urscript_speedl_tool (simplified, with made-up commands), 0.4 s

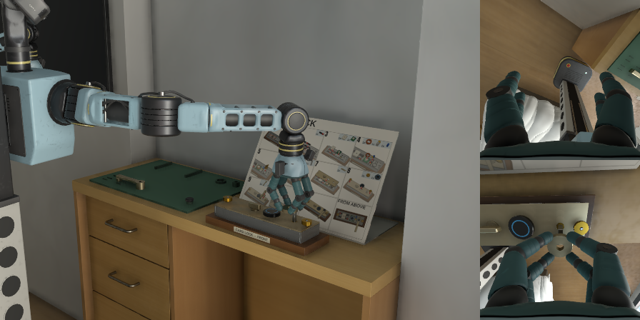R 124 510 1385, 1 100 2, 75 1 -66, 19, tips 19 -18 131, 19 17 130, -19 17 131, -19 -17 130. L -701 356 1998, 0 100 0, 98 0 -21, 112, tips 19 66 131, 19 -66 131, -19 -66 131, -19 66 131. Base. Camera 613, 0 27 96, 100 0 0

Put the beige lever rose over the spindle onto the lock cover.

right: speedl(in_tool([0.029, -0.001, 0.007, -0.01, 0.00, 0.00]), a=5)
right: rq_move(221)
right: set_thumb([0.000, 0.000, 0.000])
right: set_index([0.000, 0.000, 0.000])
right: set_middle([0.000, 0.000, 0.000])
right: set_ring([0.000, 0.000, 0.000])
left: speedl(in_tool([0.000, 0.000, 0.000, 0.00, 0.00, 0.00]), a=5)
left: rq_move(0)
left: set_thumb([0.000, 0.000, 0.000])
left: set_index([0.000, 0.000, 0.000])
left: set_middle([0.000, 0.000, 0.000])
left: set_ring([0.000, 0.000, 0.000])
set_base([0.000, 0.000, 0.000])
